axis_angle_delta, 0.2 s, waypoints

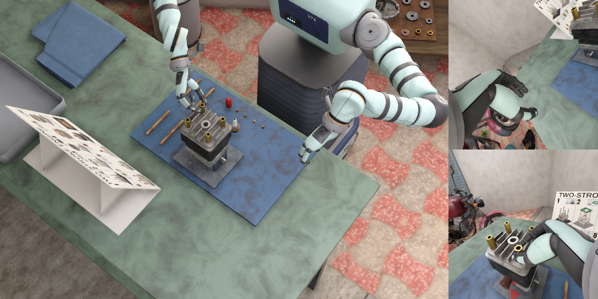R 576 -44 241, -9 77 -64, 99 12 0, 6, tips 13 26 105, 13 53 105, 5 37 62. L 538 305 286, 0 1 -100, -99 17 0, 34, tips 13 -16 104, 17 -63 105, 4 -63 105. Base. Camera 1276 623 1719, -37 -31 -87, -62 79 -2

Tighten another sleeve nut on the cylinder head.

right position: 0.0 0.0 0.0; gripper: 0.3; thumb: -0.1 0.1 0.0; index: 0.0 -0.3 0.0; middle: 0.0 -0.1 -0.1
left position: 0.0 0.0 0.0; gripper: 3.4; thumb: 0.0 0.0 0.0; index: 0.0 0.0 0.0; middle: 0.0 0.1 0.0
base: 0.0 0.0 0.0
